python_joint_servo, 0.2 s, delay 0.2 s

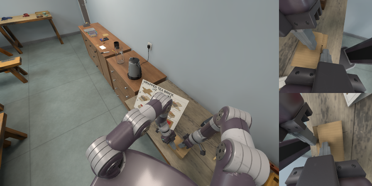R joints 4 57 30 87 49 27 -114, 373 -135 69, -19 36 -92, 85 -41 -33, 0. L joints -22 80 4 91 -100 -45 7, 343 -92 67, -31 -62 -72, -89 45 -1, 0. Torso joints 860. Base. Camera 13 31 934, 61 27 -75, 41 -91 0
right.servo_j([0.069, 1.003, 0.527, 1.517, 0.859, 0.468, -1.996])
right.gripper.move(0.000)
left.servo_j([-0.383, 1.393, 0.066, 1.587, -1.744, -0.780, 0.126])
left.gripper.move(0.000)
torso.move(0.860)
base.move(0.000, 0.000, 0.000)

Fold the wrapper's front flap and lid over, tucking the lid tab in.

right.servo_j([0.063, 1.006, 0.542, 1.511, 0.882, 0.460, -2.015])
left.servo_j([-0.387, 1.400, 0.067, 1.581, -1.737, -0.768, 0.123])
